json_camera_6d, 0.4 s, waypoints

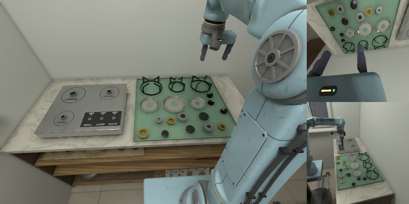R 187 -166 502, 0 68 73, -100 4 -4, 72. Base. Camera 1541, 0 -68 -73
{"arm": {"position": [0.187, -0.166, 0.502], "rotation": [0.053, 0.728, -0.683, -0.999, 0.038, -0.036], "gripper": 0.072}, "base": [0.000, 0.000, 0.000]}

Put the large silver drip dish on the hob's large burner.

{"arm": {"position": [0.168, -0.156, 0.543], "rotation": [0.052, 0.727, -0.684, -0.998, 0.069, -0.003], "gripper": 0.032}, "base": [0.000, 0.000, 0.000]}
